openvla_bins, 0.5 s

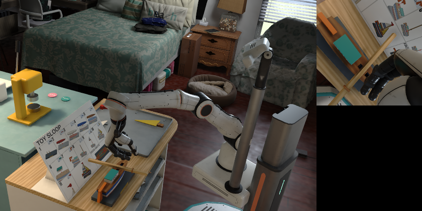R -122 217 1484, 59 64 49, -80 36 48, 21, tips 21 45 177, 33 87 178, 9 87 178, -14 57 94, -30 55 84. Base. Camera 1070, 9 -87 -48

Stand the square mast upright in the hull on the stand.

119 130 128 93 77 90 39 128 128 128 128 128 128 128 128 128 128 128 128 128 128 128 128 128 128
